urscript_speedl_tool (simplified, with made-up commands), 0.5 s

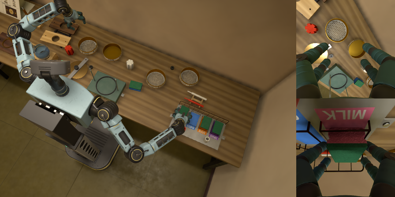R 296 1453 485, 31 68 66, -91 0 42, 64, tips 18 -41 131, 19 40 131, -19 39 131, -19 -40 131. L -408 1160 987, 12 96 27, 87 -23 43, 63, tips 19 39 131, 19 -40 131, -19 -40 131, -19 40 131. Base. Camera 2283, 4 93 38, 100 -4 0

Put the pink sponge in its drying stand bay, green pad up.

right: speedl(in_tool([-0.010, 0.000, -0.009, 0.00, 0.00, 0.00]), a=5)
right: rq_move(133)
right: set_thumb([0.000, 0.012, 0.000])
right: set_index([0.000, -0.011, -0.001])
right: set_middle([0.000, -0.011, -0.001])
right: set_ring([0.000, 0.010, 0.000])
left: speedl(in_tool([0.000, 0.000, 0.000, 0.00, 0.00, 0.00]), a=5)
left: rq_move(111)
left: set_thumb([0.000, 0.000, 0.000])
left: set_index([0.000, 0.000, 0.000])
left: set_middle([0.000, 0.000, 0.000])
left: set_ring([0.000, 0.000, 0.000])
set_base([0.000, 0.000, 0.000])
